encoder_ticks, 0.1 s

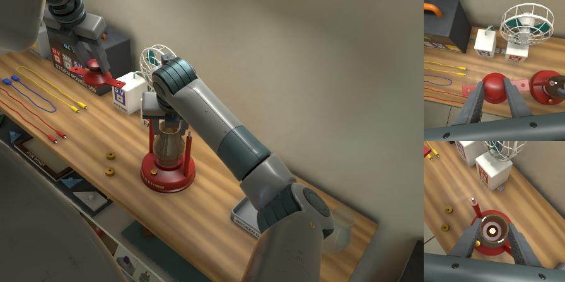R joints 64 -11 -72 86 -137 88 40, 578 281 160, 32 34 -88, 71 -70 -1, 55. L joints 84 82 -76 124 -107 85 61, 530 499 268, 37 13 -92, 34 -94 1, 41. Torso joints 773. Camera 44 -220 793, 61 42 -67, 64 -76 11
2778,1928,1231,3029,492,3044,2498,55,3003,2986,1179,3460,832,3018,2747,41,773

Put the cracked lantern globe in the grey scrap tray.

2783,1929,1234,3034,497,3050,2499,51,3003,2986,1180,3461,832,3019,2748,31,773
